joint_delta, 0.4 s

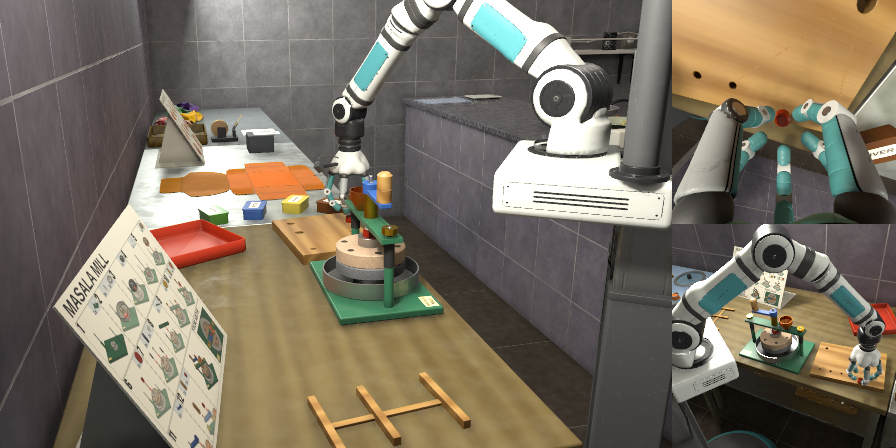R joints 22 47 92 0 40 63, 597 -222 919, 0 0 -100, 8 -100 0, 45, tips 0 -31 146, 29 -9 147, 18 25 147, -18 25 146, -29 -9 146. Torso joints 777. Base. Camera 12 1288 1375, 37 -88 -30, -93 -38 -1

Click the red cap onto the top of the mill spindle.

R499502501499495502501t500500500i500499500m500500500r499501500l500500500 B500500500
